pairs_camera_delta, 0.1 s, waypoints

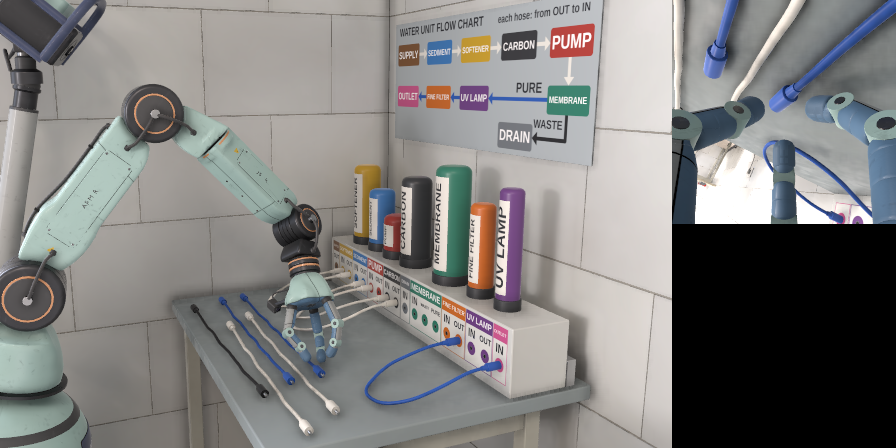R -32 238 1268, 18 93 -33, 90 -2 43, 34, tips 0 -25 146, 22 13 146, -22 13 147. Base. Camera 523, 0 -98 -20

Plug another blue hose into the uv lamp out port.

position x=+0 y=+20 z=+4 rotation rx=-0.1 ry=-1.4 rz=-0.8 grip=-14 thumb thumb_x=+0 thumb_y=+8 thumb_z=+0 index index_x=-6 index_y=-3 index_z=+0 middle middle_x=+8 middle_y=-5 middle_z=+0 | base forward=+0 left=+0 turn_left=+0.0
